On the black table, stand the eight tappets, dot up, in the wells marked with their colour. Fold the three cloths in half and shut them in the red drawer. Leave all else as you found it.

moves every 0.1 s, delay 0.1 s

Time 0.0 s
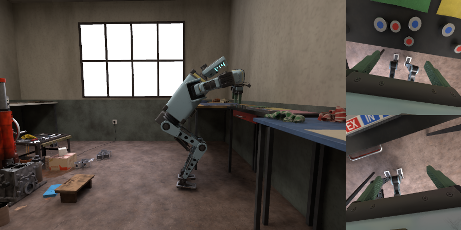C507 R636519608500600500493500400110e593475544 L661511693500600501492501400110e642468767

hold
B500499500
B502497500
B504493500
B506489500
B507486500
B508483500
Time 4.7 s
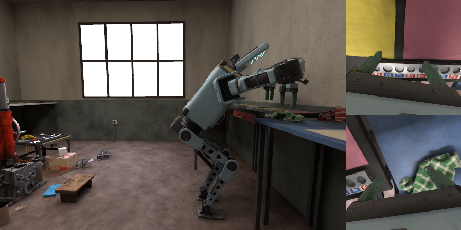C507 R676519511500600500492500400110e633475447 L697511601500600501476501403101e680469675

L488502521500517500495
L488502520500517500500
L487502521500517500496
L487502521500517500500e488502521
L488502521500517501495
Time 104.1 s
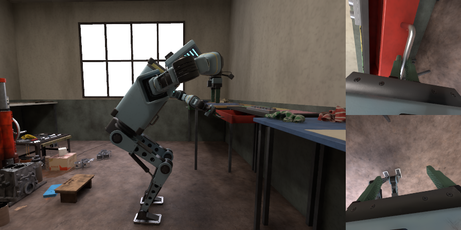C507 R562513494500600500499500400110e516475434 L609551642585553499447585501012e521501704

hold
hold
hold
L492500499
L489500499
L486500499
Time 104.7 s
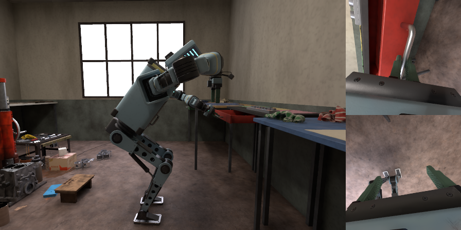C507 R562513494500600500499500400110e516475434 L607551642585553499447585501012e520501705

L485500499
L486500499
L488500499
L491500499
hold
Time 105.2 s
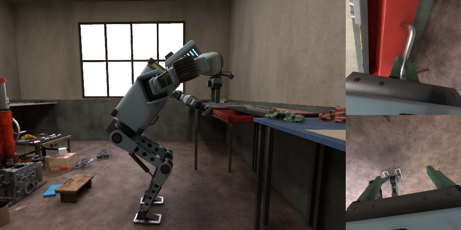C507 R562513494500600500499500400110e516475434 L603551642585553499447585501012e517501706

hold
L492500499
L489500499
L486500499
L485500499
L486500499
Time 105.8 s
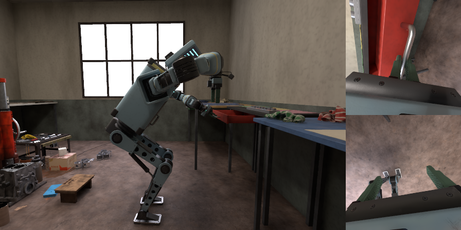C507 R562513494500600500499500400110e516475434 L601551642585553499447585501012e516501707

L488500499
L490500499
hold
hold
hold
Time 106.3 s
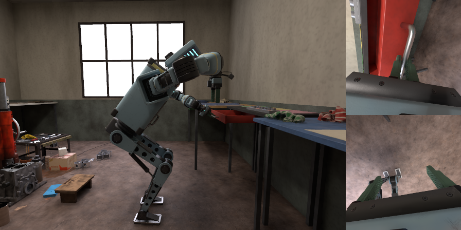C507 R562513494500600500499500400110e516475434 L598551643585553499447585501012e514501708

L492500499
L489500499
L486500499
L485500499
L486500499
L488500499
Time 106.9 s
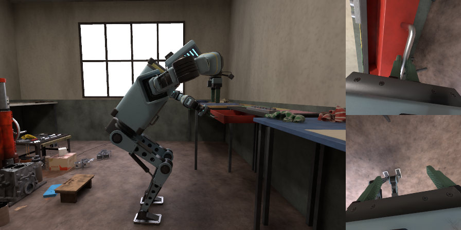C507 R562513494500600500499500400110e516475434 L595551643585553499447585501012e512501708

L491500499
hold
hold
L492500499
L489500499
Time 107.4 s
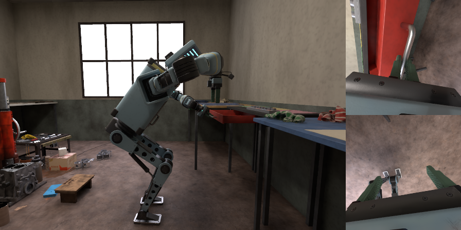C507 R562513494500600500499500400110e516475434 L593551643585553499447585501012e511501709

L486500499
L484500499
L485500499
L488500499
L491500499
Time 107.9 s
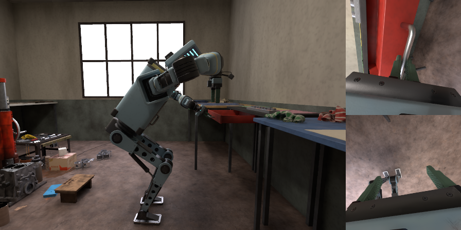C507 R562513494500600500499500400110e516475434 L588551643585553499447585501012e509501710

hold
hold
hold
L494500499500500501528
hold
hold
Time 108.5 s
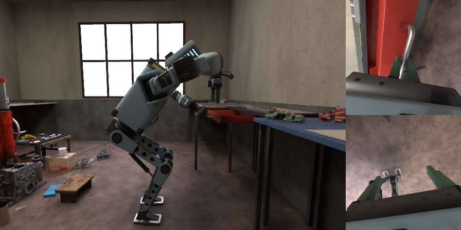C507 R562513494500600500499500400110e516475434 L587551643585553499447585501022e508501710

hold
hold
hold
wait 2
R501500500500501500500 L499499500500500501500
R502500501500503500500 L497498500500500503500
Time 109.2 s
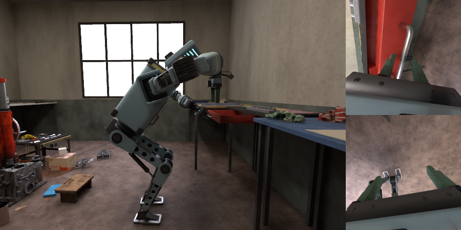C507 R562513494500600500499500400110e516475434 L586551643585553499447585501040e508501710

R502500501500505500500 L494497500500500505500
R503500501500506500496 L493496500500500506500
R503500501500506500500 L493495500500500506500
R503500502500506500500 L493495500500500506500
R503500502500506500500 L494495501500500507500
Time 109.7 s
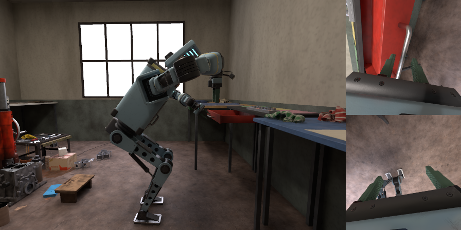C507 R563512495500600500489500401106e517475434 L583549642579561499439579501040e507499711

R504500502500506500496 L495495500500500507500
R507500503500507500500 L496493500500500507500
R510500505500509500496 L497490500500500509500
R514500508500512500500 L499485500500500512500e507487499
R517500509500514500495 L500481500500500515500
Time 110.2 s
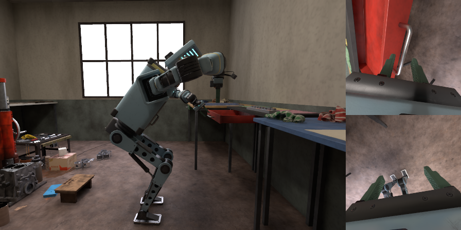C507 R567512497500600500475500403098e520474436 L581545643569573499427569501040e507496711

R518500510500515500500 L500480499501500516500
R518500512500516500496e515494512 L500480497500500517500
R520500513500517500500e515492513 L503481494500500516500
R522500514500517499496 L508482490500500514504
R524502517500517499500 L514485482500500511500
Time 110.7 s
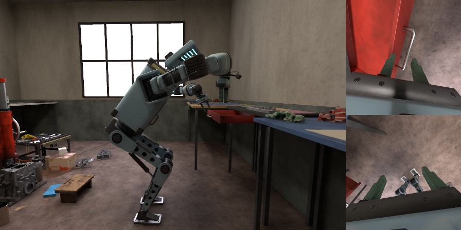C507 R577512503500600500447500415085e528471443 L582534641545589499411545501040e515488708

R526502520500516500496 L520488475500500509500
R527502521500516500500 L525490471500500508500
R527502521500517500497 L526491470500500507505
R526502521500517500500 L525491470500500506500
R526502521500516499496 L524491471500500506500
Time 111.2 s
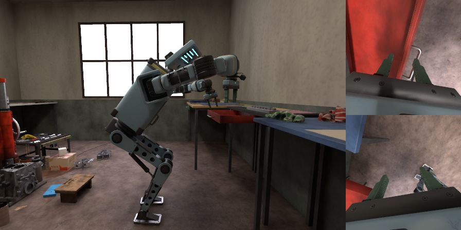C507 R591514514499600500423500436078e540470455 L594528627530595500405530502049e535484694

R527502522500516499500 L525490471500500507500e529490465
R527502522500516499496 L525490471500500507505
R526502521500516500500e516495531 L526490470500500507500
R526501521500517500496 L525491470500500507500
R527501522500517499500 L525491470500500506500
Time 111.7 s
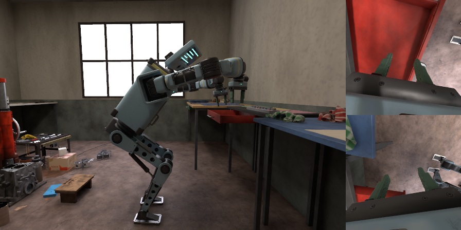C507 R606515526499600500407499463066e550468470 L608523611516599500401516502054e551480675

R527502522500516499497 L526491471500500506504
R526502521500516499500 L526491471500500506500
R524502519500515500500 L524491473500500506500
R521502516500513500500 L520492477500500505500
R517501514500511499497 L516494481500500504500
